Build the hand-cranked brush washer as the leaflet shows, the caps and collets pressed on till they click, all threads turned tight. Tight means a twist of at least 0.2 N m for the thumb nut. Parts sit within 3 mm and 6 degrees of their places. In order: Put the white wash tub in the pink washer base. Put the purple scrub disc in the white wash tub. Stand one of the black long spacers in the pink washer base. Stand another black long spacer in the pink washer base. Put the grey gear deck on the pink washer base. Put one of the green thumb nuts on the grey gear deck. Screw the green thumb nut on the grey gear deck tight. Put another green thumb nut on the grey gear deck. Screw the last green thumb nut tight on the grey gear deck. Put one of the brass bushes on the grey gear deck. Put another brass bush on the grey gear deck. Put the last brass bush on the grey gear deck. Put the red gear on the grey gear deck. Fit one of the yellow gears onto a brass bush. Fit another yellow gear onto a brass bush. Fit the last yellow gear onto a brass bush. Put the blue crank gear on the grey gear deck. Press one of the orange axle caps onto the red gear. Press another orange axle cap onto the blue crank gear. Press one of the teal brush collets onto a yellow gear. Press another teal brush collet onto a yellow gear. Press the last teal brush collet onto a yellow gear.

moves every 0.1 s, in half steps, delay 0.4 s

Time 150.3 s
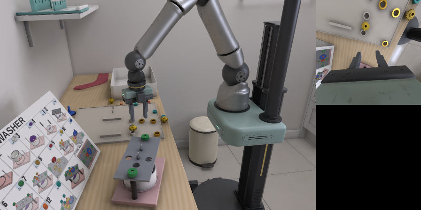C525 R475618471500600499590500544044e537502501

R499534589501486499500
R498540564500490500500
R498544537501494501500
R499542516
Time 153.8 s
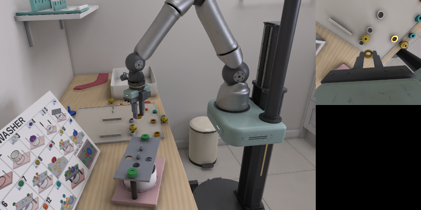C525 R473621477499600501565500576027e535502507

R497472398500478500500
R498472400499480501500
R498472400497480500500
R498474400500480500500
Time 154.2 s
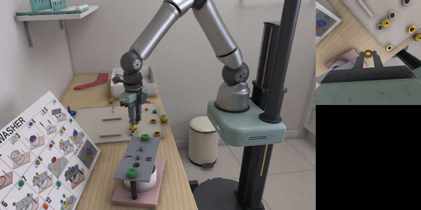C525 R472614455500600501552499585027e532505500

R497478398500478500500
R497486398500478500500
R497502410500480500500
R497530442499486501500
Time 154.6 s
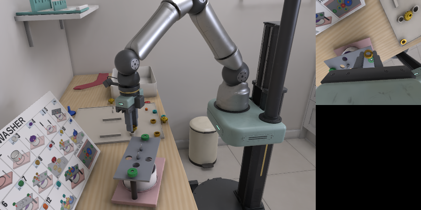C525 R472608432500600500538500593027e528509491

R499550477499492501500
R500548497e481518496
R500534500
R499518501
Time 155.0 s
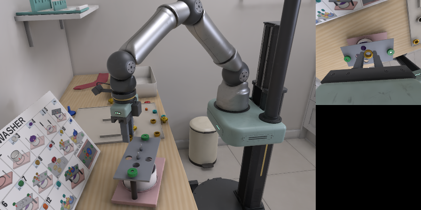C525 R471605410500600501522499598027e523518478

hold
hold
hold
R500502500
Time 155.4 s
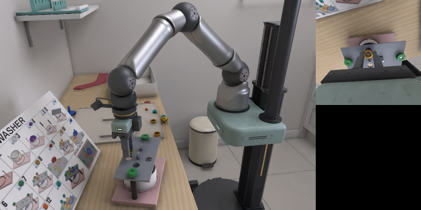C525 R471615407500600500518500598027e519523476

R500506500
R500510500
R500512500
R500512500
R500510500
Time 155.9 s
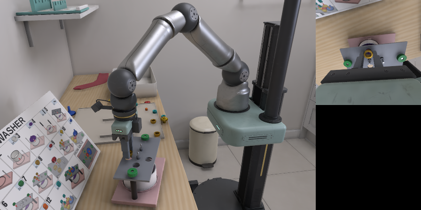C525 R471616407500600500519500598027e519523476

R500508500
hold
hold
R500502500
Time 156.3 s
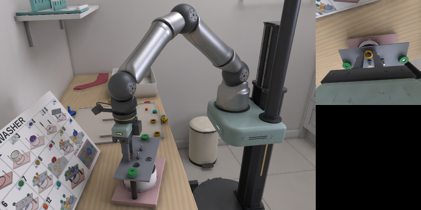C525 R471618407500600500519500598027e518524475

R500500500500500500510
R500500500500500500507
R500498500
R500490500
R500482500
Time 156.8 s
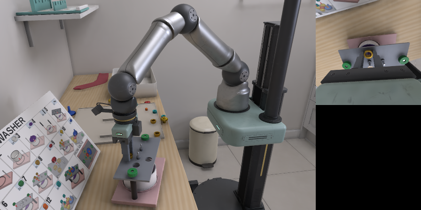C525 R470618407500600500519500598030e518524475

R500486500
hold
hold
R500500500499500499478
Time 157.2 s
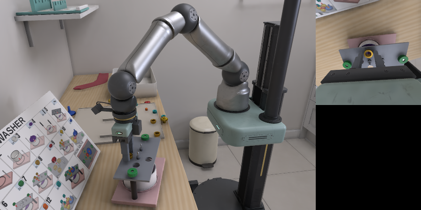C525 R471617407500600500519500598034e519524475

hold
hold
hold
R500504500
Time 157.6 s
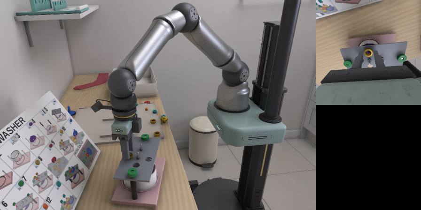C525 R471616407500600500519500598031e519523476

R500512500
R500518500
R500522500
R500530500
R500534500
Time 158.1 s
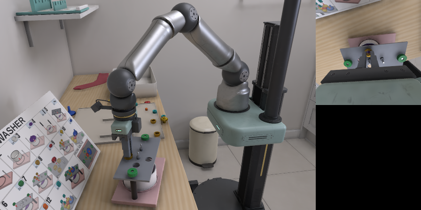C525 R470616407500600499519500598012e519523476

R500538500501500499500
hold
hold
hold
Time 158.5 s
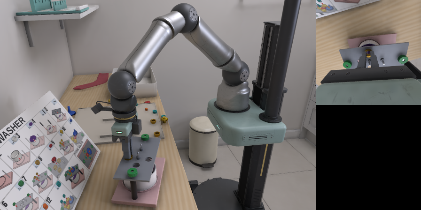C525 R470617407500600499519501598012e518524475

R500492500
R500448503500500500532
R503416517
R507424537
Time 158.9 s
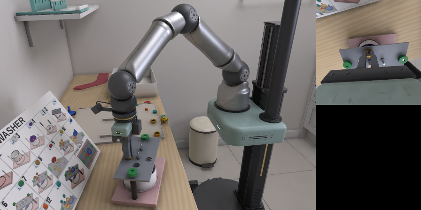C525 R470617407500600500519500598012e518524475

R511466565
R516498591500498500500
R517518601e525460564
R517526601
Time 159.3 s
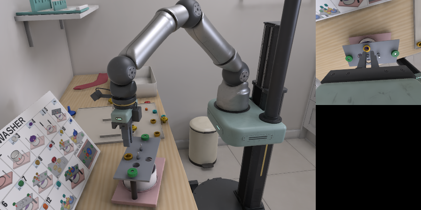C525 R471605410499600500519500598012e522519478

R517528601
R517528601501498499500
R516528600
R517528598
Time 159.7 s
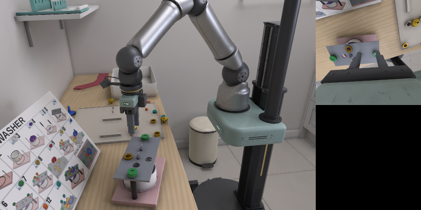C525 R474606430499600500518500598044e528510490

R519528600
R517530601500498500500
R516530600
R516528600
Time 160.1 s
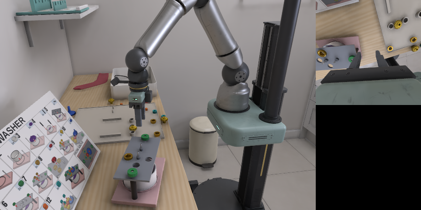C525 R479612452500600500517500599044e534503501

R517528601
R516528600e511496538
R516532597
R516536589500498500500
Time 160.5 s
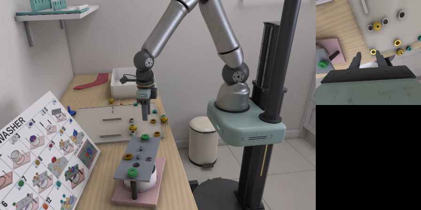C525 R483619475500600500516500599044e540500509

R512542563
R507546539
R502542518
R500532506
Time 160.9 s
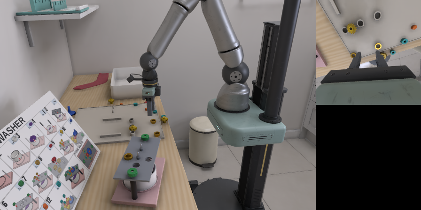C525 R487626497500600500516500599044e543499517

R500516500
R501504499
hold
R499500499
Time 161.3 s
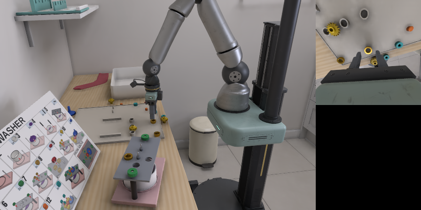C525 R488635504500600499515501599044e538501520

hold
hold
R500510500
R500520500
R499522499
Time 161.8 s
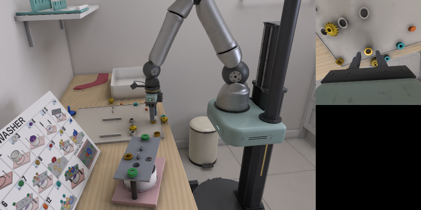C525 R488636504500600500515500599044e536502520

R500520500501500499500
hold
hold
hold
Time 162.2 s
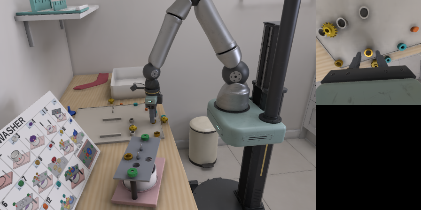C525 R488639504500600500515500599044e534503520

R500502500500500500460
R500502500500500500460
R500500500500500500460
R500500500500500500490
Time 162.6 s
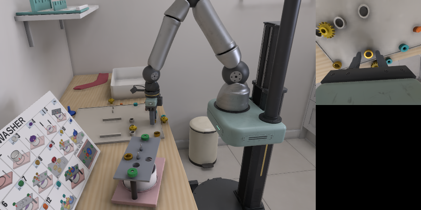C525 R488641504500600500515500599044e532505520

R500500500500500500490
R500500500500500500490
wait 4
R500474500
R500446500
R501424496
R500416489
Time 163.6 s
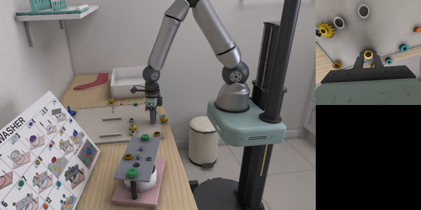C525 R488641504500600500515500599027e532505520

R500424462500498500500
R499440431
R498458411500498500500
R500472404
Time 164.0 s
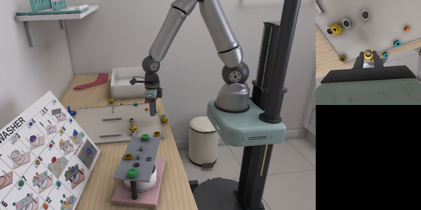C525 R488628503500600500515500599027e541500519

R500478401499498499500
R498482400e478508479
R499484398500498500500e474510478
R498484400
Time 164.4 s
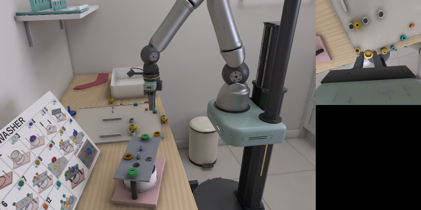C525 R488616488500600501514499599027e549496514

R500482401500498500500
R500482401
R499484398499498501500
R499484398
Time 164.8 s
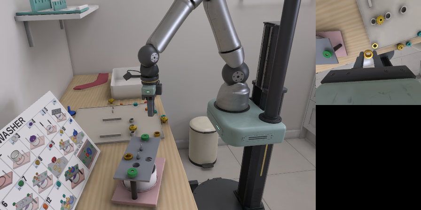C525 R487612465500600501512499599027e545497509

R500482401
R500484401499498499500
R498484400
R498488400499498501500
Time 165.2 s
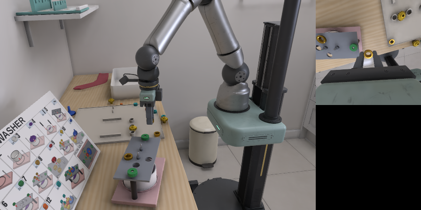C525 R487608442500600501511499599027e539501500

R500500404499498501500e469538446
R500516415
R498536449500498500500
R501550482
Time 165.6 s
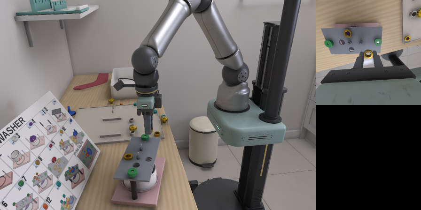C525 R487604420501600500510500600027e533507490

R500546497
R499532501
R500516500
hold
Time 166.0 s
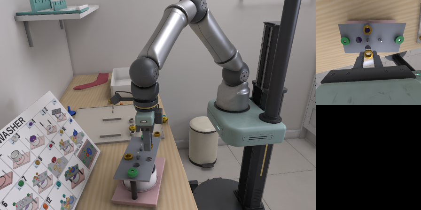C525 R487609405500600501508499600027e526515478

R500500500
hold
hold
R500504500
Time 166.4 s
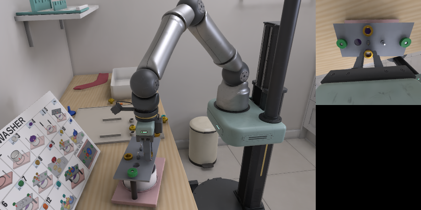C525 R486616405500600500508500600027e524518477

R500508500
R500510500
R500510500
R500512500
R500512500
hold
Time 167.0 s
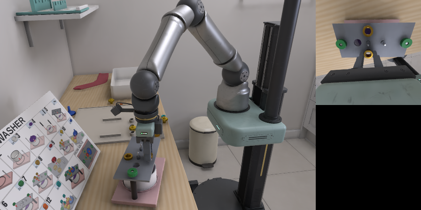C525 R486617405500600500508500600027e524518476

hold
hold
R500500500500500500510
hold
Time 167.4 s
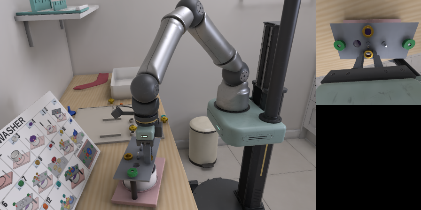C525 R486619405500600500508500600027e524519476

hold
hold
hold
hold
R500474500
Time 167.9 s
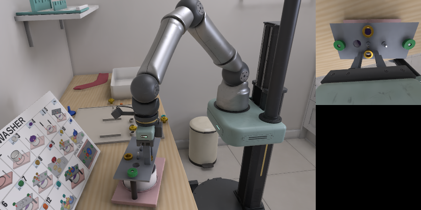C525 R486619405500600500508500600037e523519476

R502446504500498500507
R504436525500496500500
R503446552500494500500
R504470581500494500500e525460561
R507498597500494500500e523462566
R508512603500494500500
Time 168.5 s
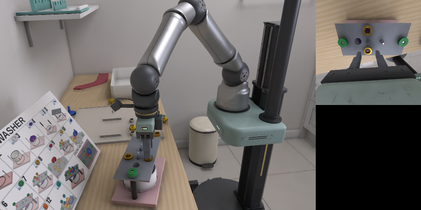C525 R487611406500600500507500600044e525516477

R509516604500492500500
R508518606501492499500
R508518606501494499500
R508518603500494500500
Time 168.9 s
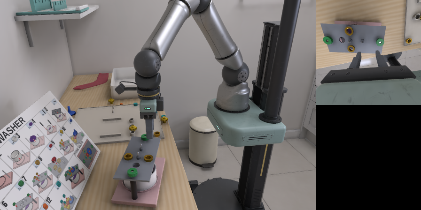C525 R488607424500600500503500600044e531507490

R508520603500494500500
R508526603501494499500
R507532597501494499500
R507552580500494500500
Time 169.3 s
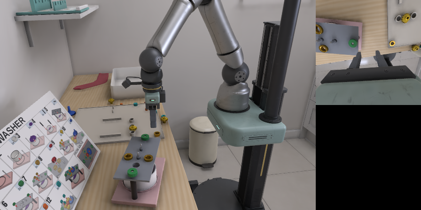C525 R490611448500600500497500600044e539501501

R505570559500494500500
R501574531500494500500
R500566508e448526500
R500550500e457522496
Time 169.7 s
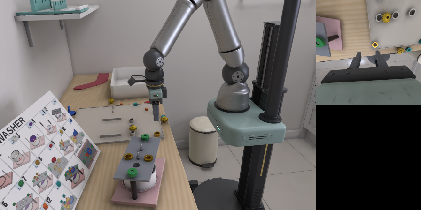C525 R492618470500600500492500600044e545497509

R500534500e474516492
R501516499e487508493
Re497502497
R500500500
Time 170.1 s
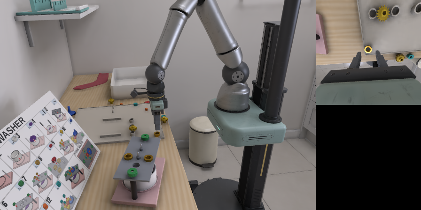C525 R492633476500600499489501599044e536502511

hold
R500502500
R500510500
R499518499
R499520499
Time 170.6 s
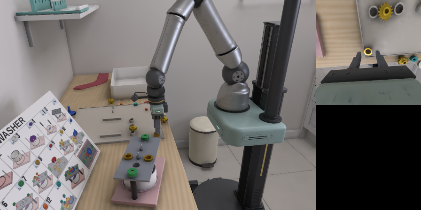C525 R492636476500600500489500599044e532504510

R500518500
R500512500
hold
hold
